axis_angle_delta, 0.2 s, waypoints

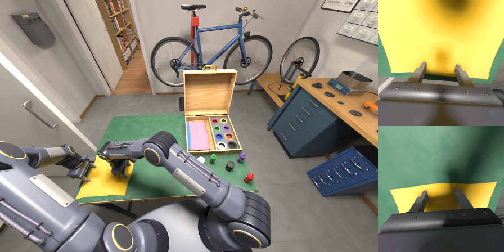R 415 278 874, 0 0 -100, -99 14 0, 64. L 442 480 874, 0 0 -100, -99 14 0, 68. Base. Head -12 48. Camera 49 -14 1597, 65 -14 -74, -21 -98 0

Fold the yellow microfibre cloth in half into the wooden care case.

right position: 0.0 -0.1 -0.2; rotation: 0.11 0.99 0.06 0.1; gripper: 6.1
left position: 0.0 0.0 -0.3; rotation: -0.94 0.33 0.10 0.1; gripper: 6.1
base: 0.0 0.0 0.0
